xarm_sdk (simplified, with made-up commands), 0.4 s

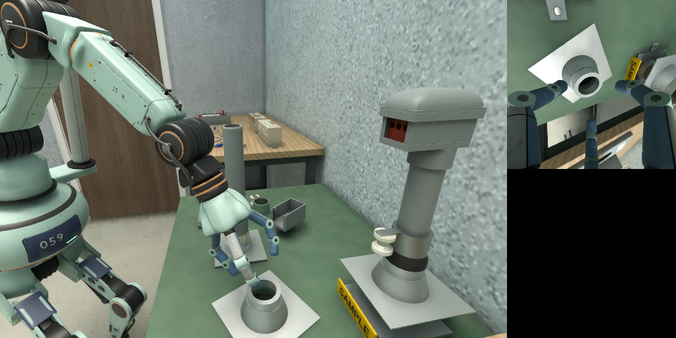R 680 1 104, 47 0 -88, 88 0 47, 80, tips 0 -48 146, 41 24 147, -42 24 146. Base. Camera 821 -310 418, -38 86 -35, 92 40 -2
arm.set_servo_cartesian([679.6, 0.9, 104.0, 151.8, 0.1, 89.9])
arm.set_gripper_position(480)
arm.move_thumb(0.0, -48.3, 146.2)
arm.move_index(41.5, 24.3, 146.7)
arm.move_middle(-41.7, 24.0, 146.5)
base.move(0.0, 0.0, 0.0)

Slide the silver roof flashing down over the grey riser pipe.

arm.set_servo_cartesian([679.4, 0.9, 83.7, 152.3, 0.1, 89.9])
arm.set_gripper_position(482)
arm.move_thumb(0.0, -48.5, 146.2)
arm.move_index(41.5, 24.5, 146.7)
arm.move_middle(-41.6, 24.6, 146.5)
